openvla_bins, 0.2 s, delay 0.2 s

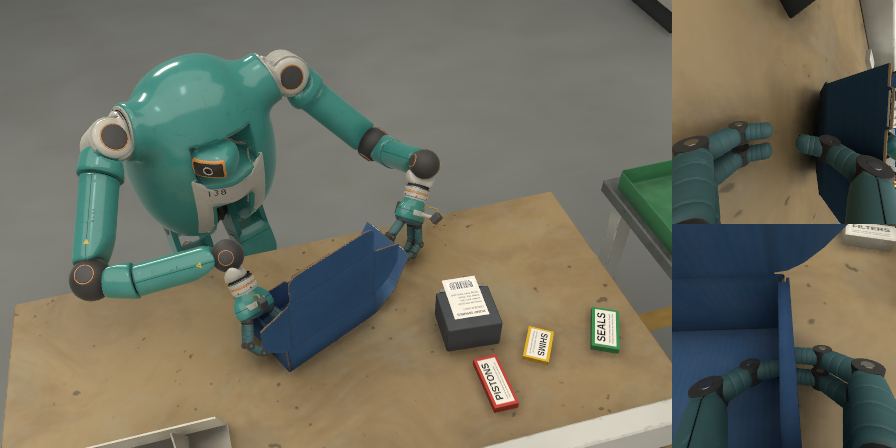R -130 276 1613, 44 89 12, -77 45 -45, 5, tips 0 -9 128, 12 13 130, -12 12 130. L 149 81 1775, -27 96 3, -60 -15 -78, 22, tips 0 20 130, 12 -19 131, -12 -19 131. Base. Camera 2180, -5 -72 -69

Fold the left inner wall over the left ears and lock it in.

128 128 128 128 128 128 0 128 128 129 128 128 128 128 128 128 118 131 120 125 125 132 77 128 128 128 128 128 128 128 128 128 128 128 128
